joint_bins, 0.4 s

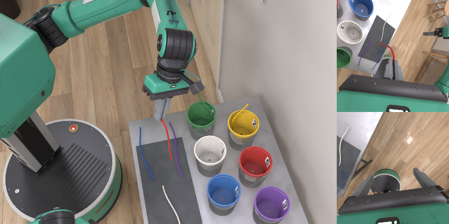R joints 92 41 -72 87 -90 109 -133, 644 -257 994, 0 0 -100, 0 -100 0, 110. L joints 116 33 -92 77 128 -88 25, 637 119 1145, -2 -44 -90, -41 -82 41, 4. Torso joints 507. Camera 1005 -273 1996, -35 41 -84, 83 56 -7

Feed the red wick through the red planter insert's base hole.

128 128 128 128 128 128 128 255 133 124 113 107 119 141 154 0 127
